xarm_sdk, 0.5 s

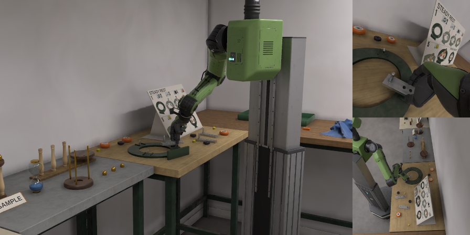R 145 -404 44, 9 1 -100, -27 -96 -4, 24, tips 15 26 124, 24 65 125, 7 66 125, -10 42 56. Base. Camera 1275 1260 537, -55 -81 -18, -83 56 1
arm.set_servo_cartesian([144.9, -403.6, 43.8, -177.8, -4.8, -16.0])
arm.set_gripper_position(212)
arm.move_thumb(14.6, 26.3, 124.1)
arm.move_index(24.0, 64.6, 124.8)
arm.move_middle(7.2, 65.7, 125.1)
arm.move_ring(-10.2, 42.3, 55.8)
base.move(0.0, 0.0, 0.0)

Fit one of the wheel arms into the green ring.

arm.set_servo_cartesian([144.4, -403.2, 31.0, -177.6, -4.8, -20.6])
arm.set_gripper_position(79)
arm.move_thumb(18.5, 60.1, 111.1)
arm.move_index(21.0, 46.6, 117.8)
arm.move_middle(6.0, 51.4, 119.1)
arm.move_ring(-10.2, 43.2, 55.8)
